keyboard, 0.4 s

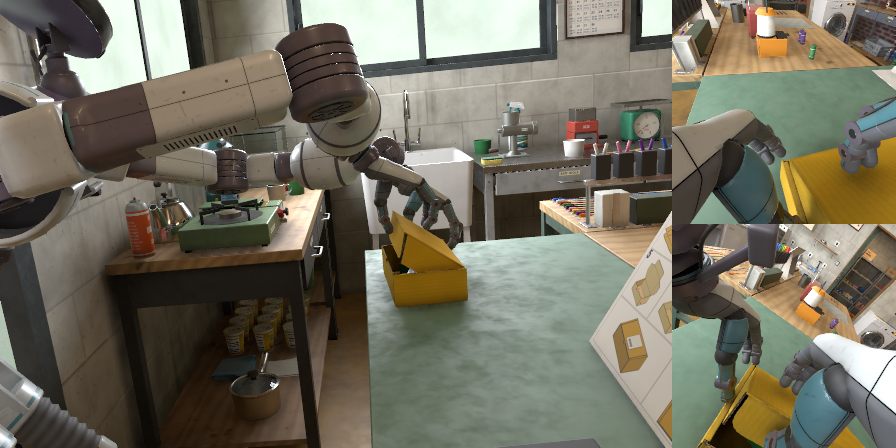R 133 324 1328, 7 100 1, 100 -7 2, 63, tips 22 16 153, 30 100 154, 6 100 154. L 193 387 1408, -17 84 -51, -98 -20 0, 90, tips 22 -3 154, 30 -113 155, 5 -114 155. Base. Camera 1280, -2 23 97, 100 9 0

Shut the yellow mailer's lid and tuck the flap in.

R> a11 f25 l7 x16 L> x15 thumb 0 1 -1
